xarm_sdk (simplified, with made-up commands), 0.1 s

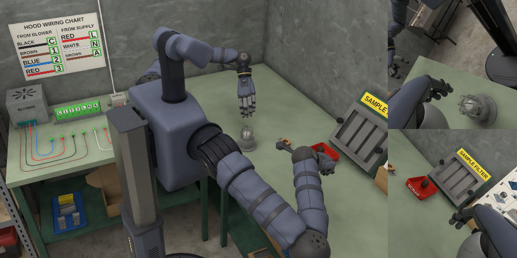R 452 -262 1021, 19 4 -98, 96 20 19, 70, tips 15 4 124, 24 89 126, 6 89 125, -10 40 66, -21 39 60. L 499 217 1033, 13 -11 -99, 62 79 -1, 90, tips 15 6 125, 21 -99 126, 4 -100 126, -13 -100 122, -27 -97 106. Base. Camera -384 -891 1911, 40 71 -57, 86 -51 -3
right.set_servo_cartesian([452.2, -261.9, 1021.1, 168.9, -0.2, 101.8])
right.set_gripper_position(621)
right.move_thumb(15.1, 3.9, 124.4)
right.move_index(24.1, 89.0, 125.5)
right.move_middle(5.9, 89.0, 125.2)
right.move_ring(-9.7, 40.1, 65.8)
right.move_little(-21.1, 39.0, 59.5)
left.set_servo_cartesian([499.2, 217.1, 1032.9, -179.4, 9.7, 142.0])
left.set_gripper_position(799)
left.move_thumb(15.0, 5.7, 124.5)
left.move_index(20.7, -99.3, 125.7)
left.move_middle(4.2, -99.9, 125.7)
left.move_ring(-12.8, -100.1, 122.0)
left.move_little(-27.3, -97.4, 105.9)
base.move(0.0, 0.0, 0.0)

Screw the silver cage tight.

right.set_servo_cartesian([452.0, -262.1, 1021.0, 168.9, -0.2, 101.8])
right.set_gripper_position(618)
right.move_thumb(15.1, 4.0, 124.5)
right.move_index(24.0, 88.7, 125.5)
right.move_middle(5.8, 88.8, 125.1)
right.move_ring(-9.8, 40.3, 65.3)
right.move_little(-20.8, 39.0, 59.6)
left.set_servo_cartesian([509.0, 246.5, 1038.4, -174.6, 15.0, 158.8])
left.set_gripper_position(798)
left.move_thumb(15.0, 6.6, 124.4)
left.move_index(20.7, -99.2, 125.7)
left.move_middle(4.1, -100.5, 125.7)
left.move_ring(-12.8, -99.5, 121.9)
left.move_little(-27.5, -99.3, 105.5)
